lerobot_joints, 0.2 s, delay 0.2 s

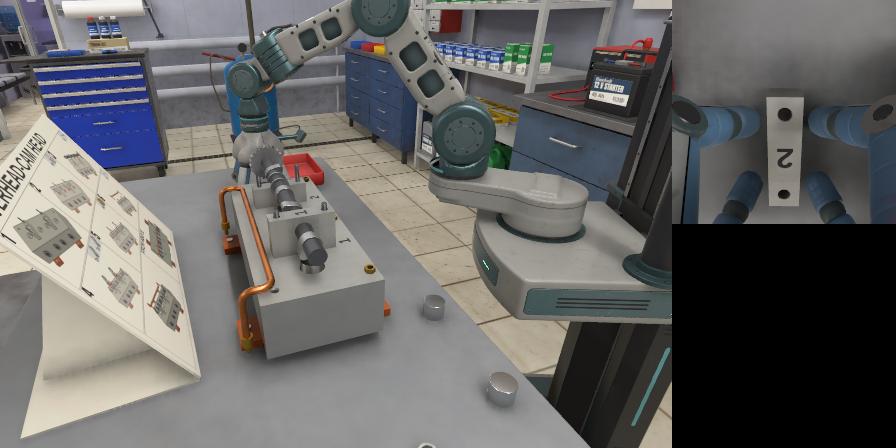R joints 24 -17 29 93 0 58 -74, 628 -120 24, 0 0 -100, 39 92 0, 56, tips 0 -37 157, 38 0 157, 0 38 157, -38 0 158. Torso joints 544. Base. Camera 386 738 413, 8 -88 -47, -100 -8 -3
{"j1.pos": 24.2, "j2.pos": -17.2, "j3.pos": 28.8, "j4.pos": 93.5, "j5.pos": -0.1, "j6.pos": 57.6, "j7.pos": -74.4, "grip.pos": 35, "thumb_x.pos": 0.0, "thumb_y.pos": -37.3, "thumb_z.pos": 157.5, "index_x.pos": 37.7, "index_y.pos": 0.0, "index_z.pos": 157.3, "middle_x.pos": 0.0, "middle_y.pos": 37.6, "middle_z.pos": 157.1, "ring_x.pos": -37.6, "ring_y.pos": 0.0, "ring_z.pos": 157.7, "t1.pos": 544.4, "forward.pos": 0.0, "left.pos": 0.0, "turn_left.pos": 0.0}

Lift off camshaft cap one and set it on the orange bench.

{"j1.pos": 23.3, "j2.pos": -15.8, "j3.pos": 23.1, "j4.pos": 85.7, "j5.pos": -0.1, "j6.pos": 71.1, "j7.pos": -74.7, "grip.pos": 35, "thumb_x.pos": 0.0, "thumb_y.pos": -37.2, "thumb_z.pos": 157.5, "index_x.pos": 37.5, "index_y.pos": 0.0, "index_z.pos": 157.3, "middle_x.pos": 0.0, "middle_y.pos": 37.3, "middle_z.pos": 157.1, "ring_x.pos": -37.5, "ring_y.pos": 0.0, "ring_z.pos": 157.8, "t1.pos": 544.4, "forward.pos": 0.1, "left.pos": 0.0, "turn_left.pos": 0.0}
